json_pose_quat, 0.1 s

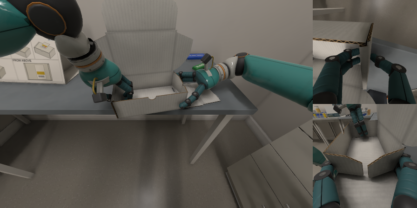R 489 -68 788, -20 93 -32, 98 20 -1, 126, tips 0 -77 144, 12 78 144, -12 77 145. L 449 120 787, 31 -10 -95, -15 98 -15, 20, tips 0 20 143, 12 -18 145, -12 -17 144. Base. Head 0 45. Camera 189 0 1017, 71 0 -71, 0 -100 0
{"right": {"position": [0.489, -0.068, 0.788], "rotation": [0.456, -0.516, -0.627, -0.364], "gripper": 0.126, "thumb": [0.000, -0.077, 0.144], "index": [0.012, 0.078, 0.144], "middle": [-0.012, 0.077, 0.145]}, "left": {"position": [0.449, 0.120, 0.787], "rotation": [0.150, -0.088, 0.983, -0.063], "gripper": 0.020, "thumb": [0.000, 0.020, 0.143], "index": [0.012, -0.018, 0.145], "middle": [-0.012, -0.017, 0.144]}, "base": [0.000, 0.000, 0.000], "head": [-0.001, 0.783]}

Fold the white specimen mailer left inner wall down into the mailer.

{"right": {"position": [0.489, -0.067, 0.787], "thumb": [0.000, -0.077, 0.145], "index": [0.012, 0.076, 0.145], "middle": [-0.012, 0.077, 0.144]}, "left": {"position": [0.449, 0.124, 0.787], "rotation": [0.150, -0.088, 0.983, -0.064], "gripper": 0.003, "thumb": [0.000, 0.009, 0.140], "index": [0.012, -0.010, 0.143], "middle": [-0.012, -0.010, 0.143]}}
